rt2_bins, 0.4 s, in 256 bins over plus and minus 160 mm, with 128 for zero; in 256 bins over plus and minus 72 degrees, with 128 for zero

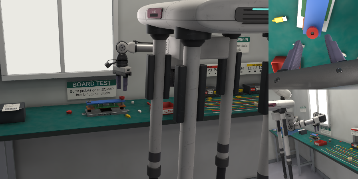R 640 163 137, 1 0 -100, 92 40 0, 46. Base. Camera -941 554 520, 93 -27 -23, -28 -96 1

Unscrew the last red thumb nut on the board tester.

0 127 128 121 128 128 128 149 128 128 128
